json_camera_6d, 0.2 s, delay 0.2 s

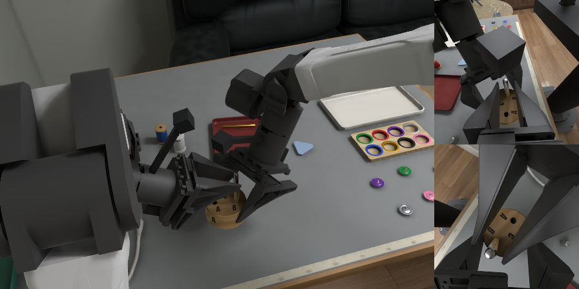R 15 101 681, -35 87 33, -65 -49 58, 69. L 22 56 632, 86 23 46, 22 65 -73, 26. Camera 1385, -5 -74 -67
{"right": {"position": [0.015, 0.101, 0.681], "rotation": [-0.673, 0.011, -0.739, -0.650, -0.486, 0.585], "gripper": 0.069}, "left": {"position": [0.022, 0.056, 0.632], "rotation": [0.467, -0.727, -0.503, 0.218, 0.646, -0.732], "gripper": 0.026}}

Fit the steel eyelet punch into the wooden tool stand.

{"right": {"position": [0.015, 0.101, 0.682], "rotation": [-0.674, 0.011, -0.739, -0.650, -0.486, 0.585], "gripper": 0.059}, "left": {"position": [0.028, 0.053, 0.632], "rotation": [0.472, -0.722, -0.507, 0.216, 0.652, -0.727], "gripper": 0.026}}
